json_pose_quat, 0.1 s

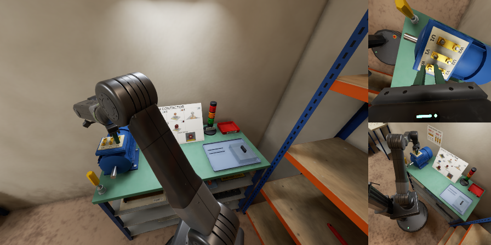R 253 570 245, 0 0 -100, 48 88 0, 21. Base. Camera -89 36 739, 75 31 -59, 38 -93 0
{"arm": {"position": [0.253, 0.570, 0.245], "rotation": [0.000, -0.247, -0.969, 0.002], "gripper": 0.021}, "base": [0.000, 0.000, 0.000]}

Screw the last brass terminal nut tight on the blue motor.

{"arm": {"rotation": [0.000, -0.227, -0.974, 0.003], "gripper": 0.006}}
